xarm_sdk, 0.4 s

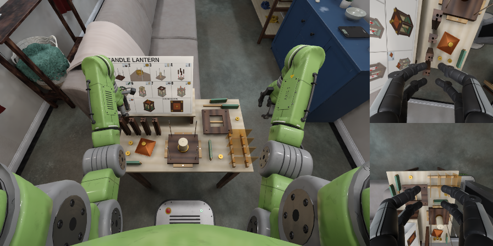R 495 -348 1106, 0 0 -100, -100 -1 0, 40, tips 19 -28 147, 18 28 147, -18 28 147, -18 -28 147. L 527 285 1050, 0 1 -100, -99 -17 0, 20, tips 18 20 147, 18 -16 146, -18 -16 146, -18 16 146. Base. Camera 101 -1 1678, 50 0 -87, 0 -100 0
right.set_servo_cartesian([494.7, -348.3, 1106.0, 179.8, -0.1, -89.3])
right.set_gripper_position(270)
right.move_thumb(18.6, -28.3, 146.8)
right.move_index(18.4, 27.7, 146.6)
right.move_middle(-18.4, 27.8, 146.5)
right.move_ring(-18.4, -27.7, 146.5)
left.set_servo_cartesian([527.1, 284.7, 1049.6, 180.0, 0.3, -80.4])
left.set_gripper_position(136)
left.move_thumb(18.4, 19.9, 146.6)
left.move_index(18.4, -16.3, 146.0)
left.move_middle(-18.4, -16.3, 146.0)
left.move_ring(-18.4, 16.3, 146.2)
base.move(0.0, 0.0, 0.0)

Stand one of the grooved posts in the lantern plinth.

right.set_servo_cartesian([494.6, -348.2, 1106.1, 179.8, -0.1, -89.3])
right.move_thumb(18.6, -28.2, 146.8)
right.move_index(18.4, 27.6, 146.7)
right.move_middle(-18.4, 27.6, 146.9)
right.move_ring(-18.4, -27.6, 146.9)
left.set_servo_cartesian([531.0, 245.6, 1045.5, 179.9, -0.1, -97.0])
left.set_gripper_position(145)
left.move_thumb(18.4, 18.7, 146.8)
left.move_index(18.4, -19.0, 147.1)
left.move_middle(-18.4, -19.0, 147.1)
left.move_ring(-18.4, 19.2, 146.8)
base.move(0.1, 0.1, 0.0)
